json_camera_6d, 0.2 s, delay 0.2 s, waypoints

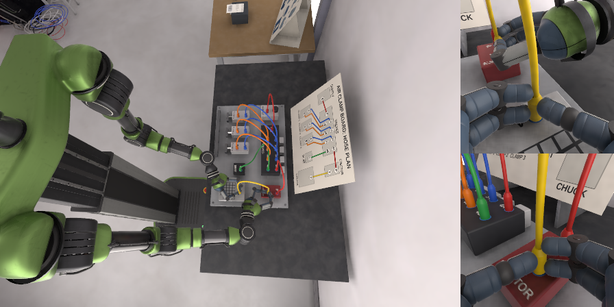R 184 183 1119, 74 -57 37, 68 60 -43, 4, tips 0 -8 127, 12 12 131, -12 13 132. L 49 195 1143, 88 48 2, -47 87 -11, 4, tips 0 8 127, 12 -12 131, -12 -13 132. Base. Camera 2014, -11 -33 -94
{"right": {"position": [0.184, 0.183, 1.119], "rotation": [-0.020, -0.568, -0.823, 0.678, 0.598, -0.428], "gripper": 0.004, "thumb": [0.000, -0.008, 0.127], "index": [0.012, 0.012, 0.131], "middle": [-0.012, 0.013, 0.132]}, "left": {"position": [0.049, 0.195, 1.143], "rotation": [0.075, -0.089, -0.993, -0.475, 0.873, -0.114], "gripper": 0.004, "thumb": [0.000, 0.008, 0.127], "index": [0.012, -0.012, 0.131], "middle": [-0.012, -0.013, 0.132]}, "base": [0.000, 0.000, 0.000]}

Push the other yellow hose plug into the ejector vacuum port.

{"right": {"position": [0.185, 0.184, 1.121], "rotation": [-0.021, -0.566, -0.824, 0.678, 0.598, -0.428], "gripper": 0.000, "thumb": [0.000, 0.002, 0.120], "index": [0.012, 0.001, 0.125], "middle": [-0.012, 0.002, 0.125]}, "left": {"position": [0.050, 0.196, 1.147], "rotation": [0.078, -0.087, -0.993, -0.475, 0.873, -0.114], "gripper": 0.000, "thumb": [0.000, -0.001, 0.121], "index": [0.012, -0.002, 0.126], "middle": [-0.012, 0.000, 0.124]}, "base": [0.000, 0.000, 0.001]}
